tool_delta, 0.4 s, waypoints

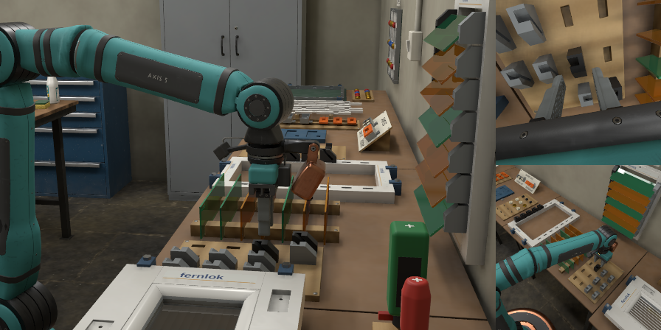R 30 399 1071, 0 100 0, 15 0 99, 38. Base. Camera 483, 0 26 97, 100 1 0

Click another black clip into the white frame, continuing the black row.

R501500548 B500500500
